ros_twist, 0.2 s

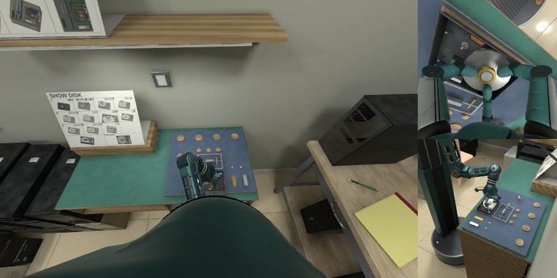R 385 61 897, 0 0 -100, -21 98 0, 39, tips 0 -29 136, 24 14 136, -24 14 136. Base. Head 7 54. Camera 103 9 1673, 58 7 -81, 12 -99 0

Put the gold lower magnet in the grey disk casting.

twist: {linear: {x: -0.002, y: 0.000, z: 0.002}, angular: {x: 0.00, y: 0.00, z: 0.00}}
gripper: {position: 0.039}
thumb: {thumb_x: 0.000, thumb_y: 0.015, thumb_z: 0.000}
index: {index_x: -0.007, index_y: -0.001, index_z: 0.000}
middle: {middle_x: 0.011, middle_y: -0.005, middle_z: 0.000}
cmd_vel: {linear: {x: 0.000, y: 0.000}, angular: {z: 0.00}}
head: {pan: 0.00, tilt: 0.00}
